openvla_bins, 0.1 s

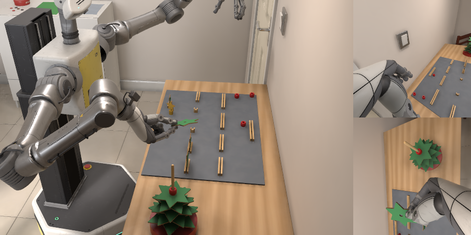R -11 22 1137, 80 -14 58, 9 99 11, 0, tips 18 46 134, 18 59 135, 7 49 68, -11 47 60. L 217 -461 1679, -28 93 23, -74 -36 56, 104, tips 9 10 133, 25 -112 135, 6 -113 135, -11 -113 131. Base. Camera 893, -1 -83 -55

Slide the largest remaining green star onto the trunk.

123 137 109 139 140 138 0 128 127 128 128 128 128 128 128 128 128 128 128 128 128 128 128 128 128 255 128 128 128 128 128 128 128 128 128 128 128 128 128 128 128
